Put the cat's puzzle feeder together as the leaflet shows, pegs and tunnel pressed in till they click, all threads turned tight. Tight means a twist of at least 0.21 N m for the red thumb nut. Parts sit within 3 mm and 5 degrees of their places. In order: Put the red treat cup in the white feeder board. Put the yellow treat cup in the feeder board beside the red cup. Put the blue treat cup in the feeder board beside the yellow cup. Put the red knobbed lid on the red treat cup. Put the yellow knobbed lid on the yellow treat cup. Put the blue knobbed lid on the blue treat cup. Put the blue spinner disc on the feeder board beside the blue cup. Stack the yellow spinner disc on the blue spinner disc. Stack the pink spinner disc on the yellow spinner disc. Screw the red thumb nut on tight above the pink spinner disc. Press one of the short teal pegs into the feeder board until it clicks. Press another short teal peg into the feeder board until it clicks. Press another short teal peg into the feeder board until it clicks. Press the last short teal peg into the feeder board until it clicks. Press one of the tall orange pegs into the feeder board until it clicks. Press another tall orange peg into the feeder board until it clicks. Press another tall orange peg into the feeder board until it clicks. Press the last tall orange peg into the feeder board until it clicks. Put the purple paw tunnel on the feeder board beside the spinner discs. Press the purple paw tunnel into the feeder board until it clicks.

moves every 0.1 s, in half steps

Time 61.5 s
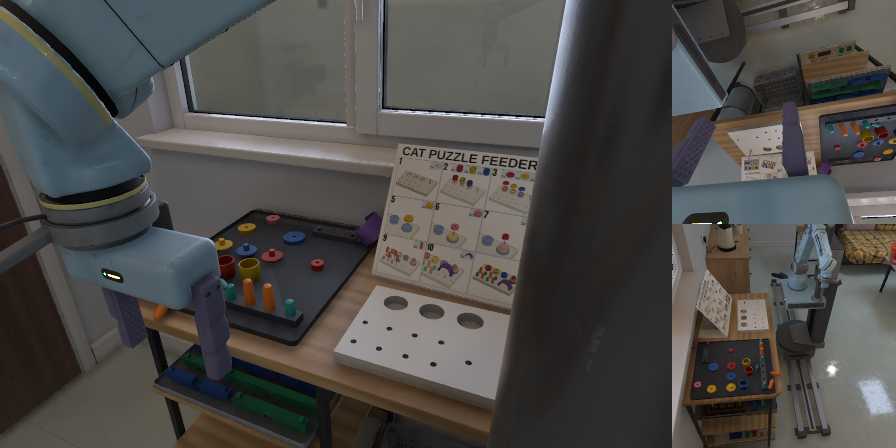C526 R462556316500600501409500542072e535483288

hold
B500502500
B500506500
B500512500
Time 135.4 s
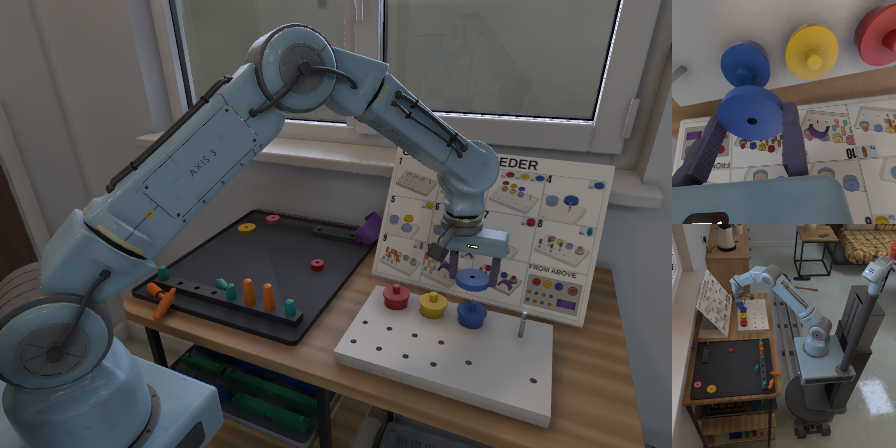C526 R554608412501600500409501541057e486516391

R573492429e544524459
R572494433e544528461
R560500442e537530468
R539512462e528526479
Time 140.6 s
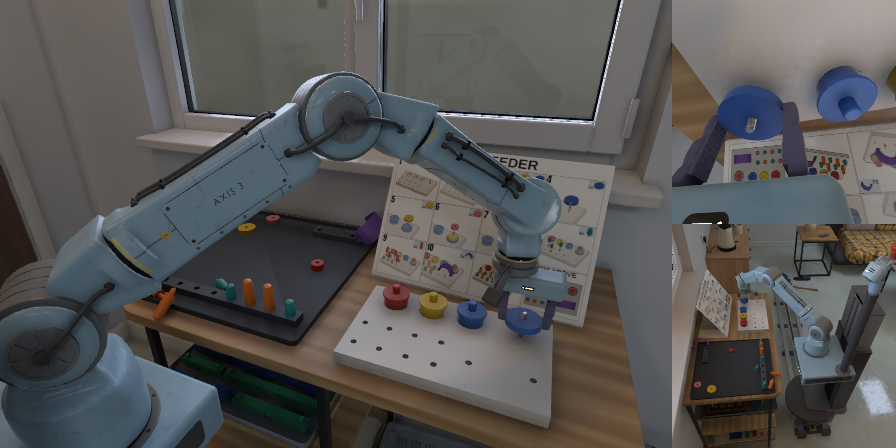C526 R570618397501600500409501542057e500528382

R500506500
R500508500
R500508500
R500506500
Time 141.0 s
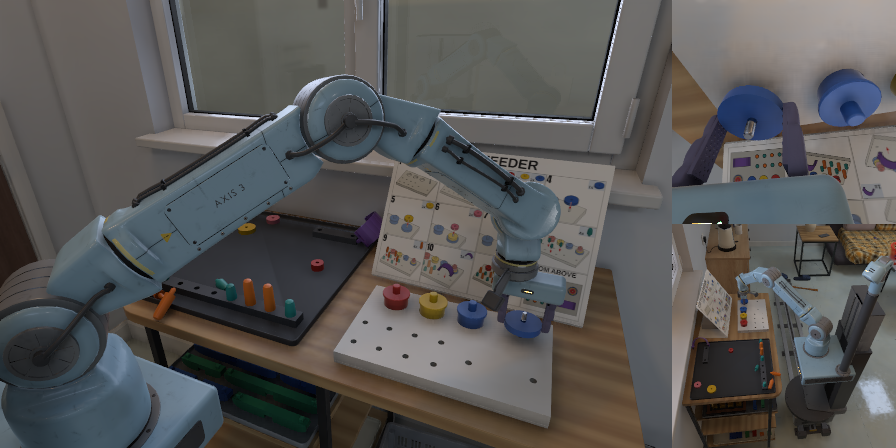C526 R570620397501600500409501542057e500529383

R500506500
R500506500
R500506500
R500506500
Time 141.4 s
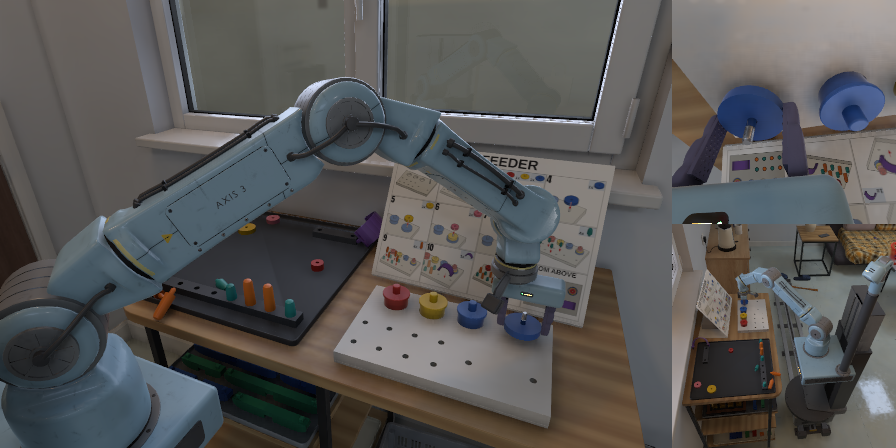C526 R570621397501600500409501542057e500530383

R500506500
R500506500
R500506500
R500508500
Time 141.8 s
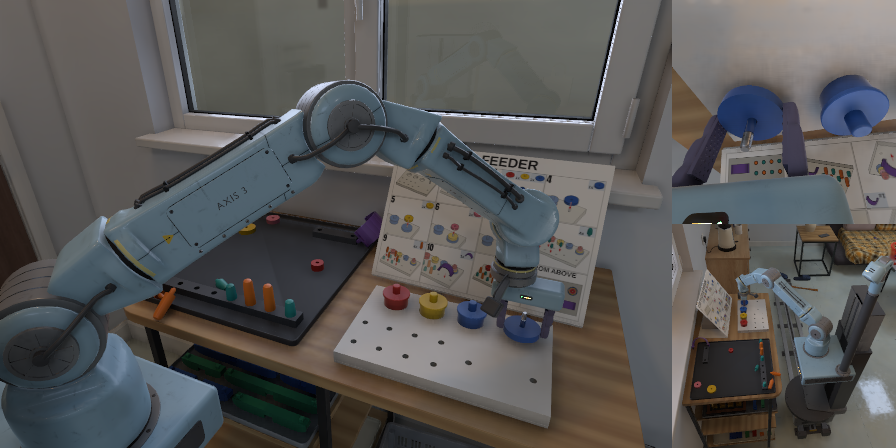C526 R570623397501600500409501542057e501530383

R500506500
R500506500
R500506500
R500508500
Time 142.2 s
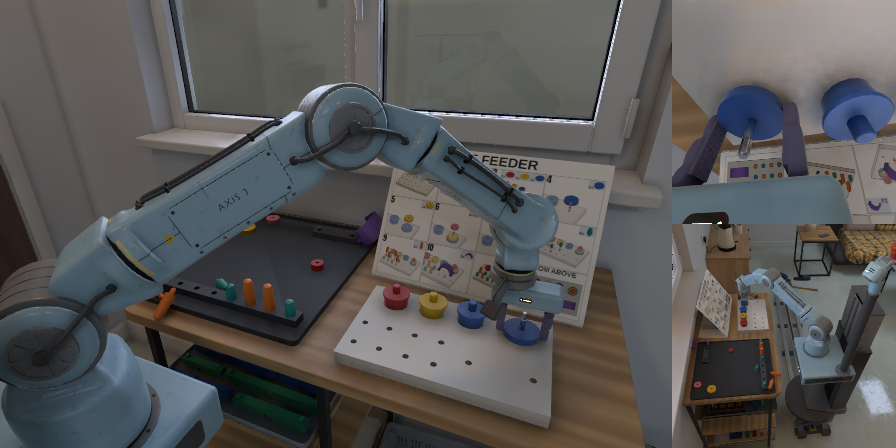C526 R570624397501600500409501542057e501531383

R500508500
R500506500
R500506500
R500508500
hold
R500510500
R500508500
R500508500499500502500
hold
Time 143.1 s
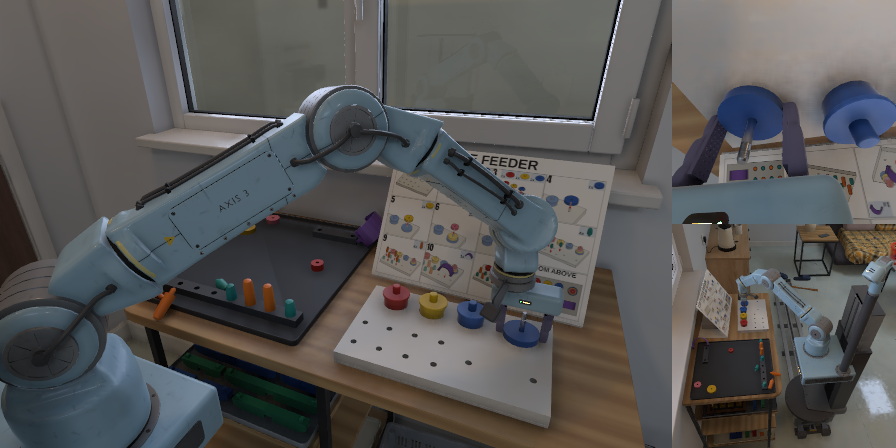C526 R570625397501600500409501542057e502532383

R500506500
R500500500500500500500
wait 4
R502502501500500500510
hold
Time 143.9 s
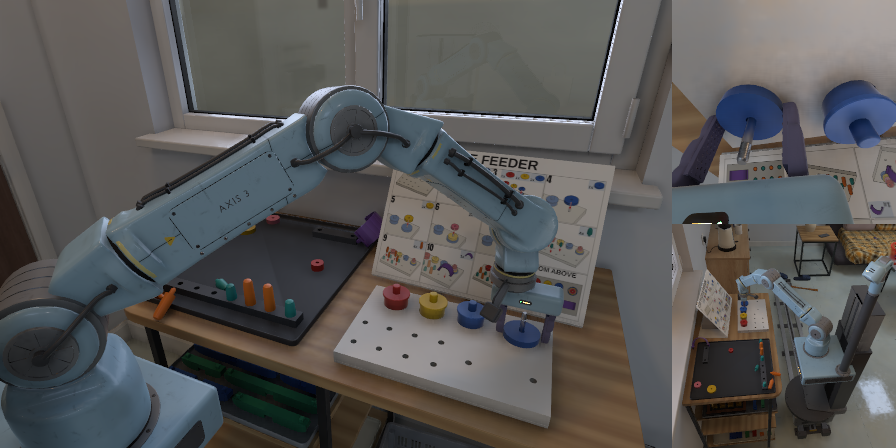C526 R570625397501600500409501542064e502532383

R500500500
hold
hold
R497498501
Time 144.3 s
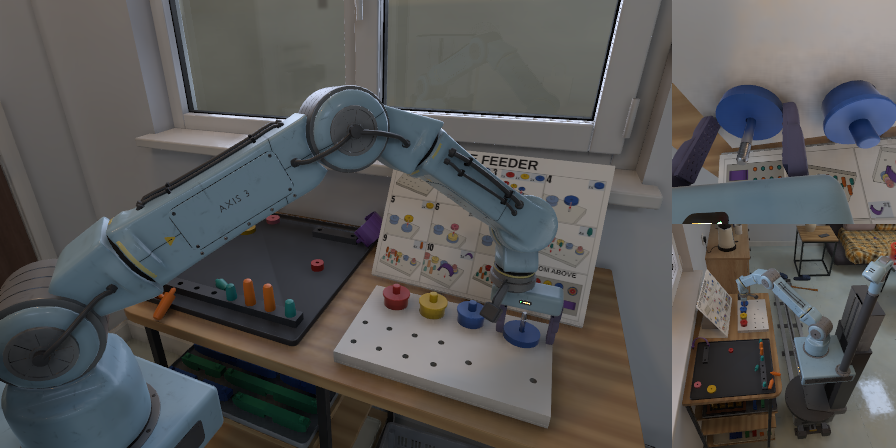C526 R570625397501600500409501542067e502532383

R496492501
R497480501
R499466504
R492452512
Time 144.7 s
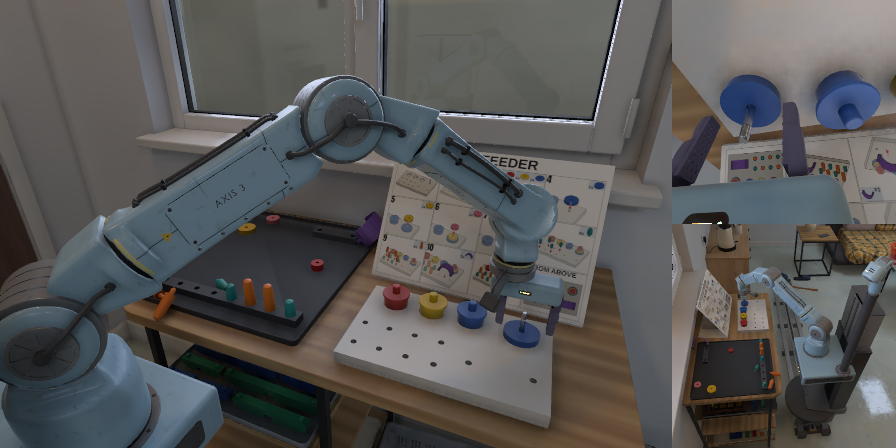C526 R569621398501600500409501542067e500529383

R482444524
R464460547
R447484569
R435498584
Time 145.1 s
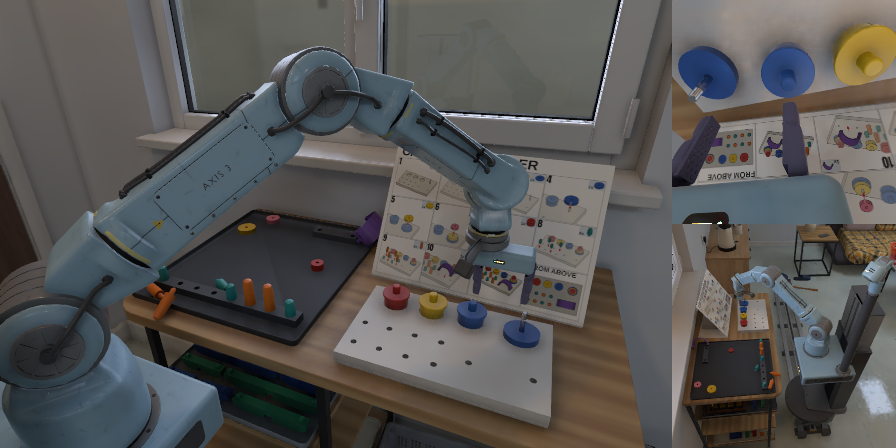C526 R560613410501600500409501542067e493522388

R434500584500500500495
R432500583
R428500582
R426500581
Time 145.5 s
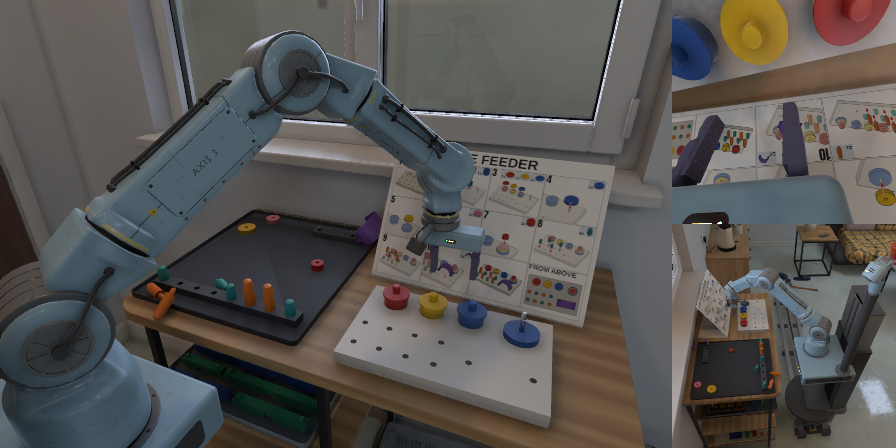C526 R544612429501600500409501542062e483518398

R427500580
R425502577
R423502576
R419502577
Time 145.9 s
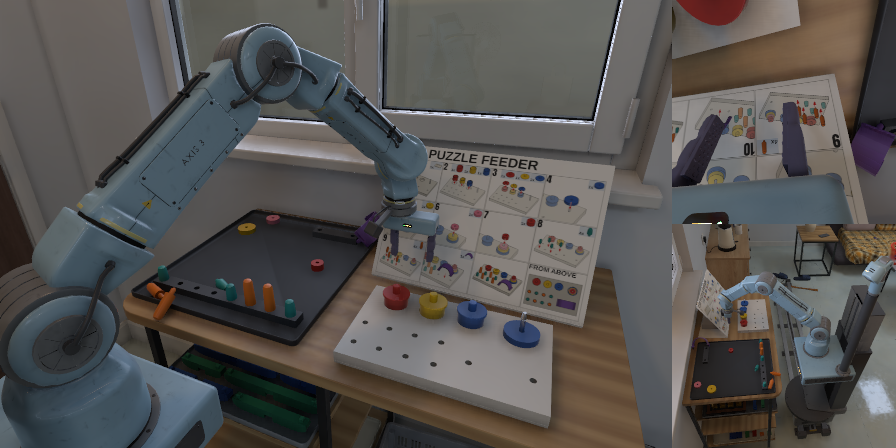C526 R527613446501600500409501542062e473515407

R418504573
R419504569
R419504571497500501500
R417504570e444508543
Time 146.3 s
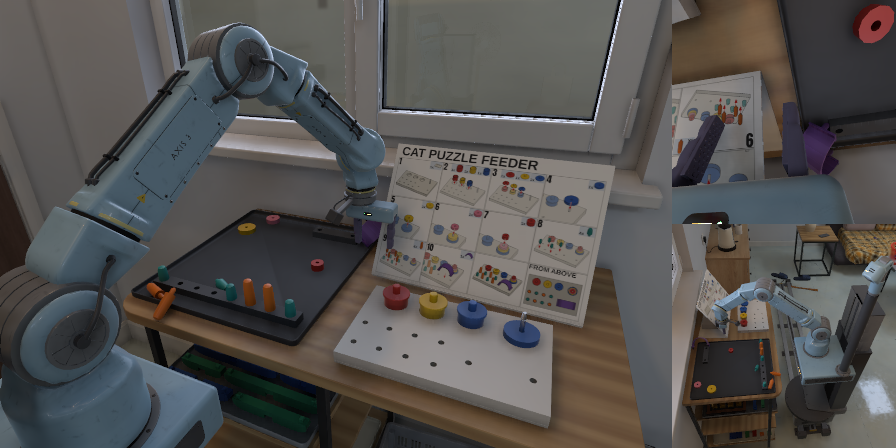C526 R509614462501600499409501542062e462515415

R417506570
R414506571
R417504570
R417504570
